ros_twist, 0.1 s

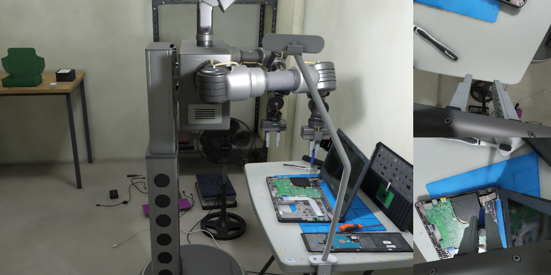R 511 43 140, 0 1 -100, 100 -1 0, 11. L 372 215 115, 0 0 -100, -100 -4 0, 33. Base. Camera -1 -1473 803, 4 93 -36, 100 -4 1

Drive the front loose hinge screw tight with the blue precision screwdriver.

right_twist: {linear: {x: -0.003, y: 0.002, z: -0.006}, angular: {x: -0.01, y: 0.00, z: 2.00}}
right_gripper: {position: 0.000}
left_twist: {linear: {x: 0.000, y: 0.000, z: 0.000}, angular: {x: 0.00, y: 0.00, z: 0.00}}
left_gripper: {position: 0.033}
cmd_vel: {linear: {x: 0.000, y: 0.000}, angular: {z: 0.00}}
